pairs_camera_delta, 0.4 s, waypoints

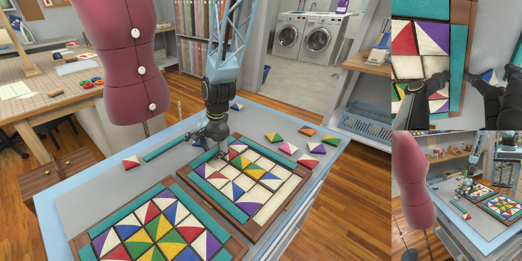R 60 79 768, -2 72 69, -67 -52 53, 27, tips 0 -26 176, 30 110 168, 0 24 178, -30 111 167. Base. Camera 563, -5 -81 -58

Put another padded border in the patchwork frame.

position x=+0 y=-1 z=+2 rotation rx=+0.3 ry=+0.7 rz=-0.2 grip=-15 thumb thumb_x=+0 thumb_y=+2 thumb_z=-1 index index_x=+0 index_y=+0 index_z=+0 middle middle_x=+0 middle_y=-4 middle_z=-1 ring ring_x=+0 ring_y=+0 ring_z=+0 | base forward=+0 left=+0 turn_left=+0.0
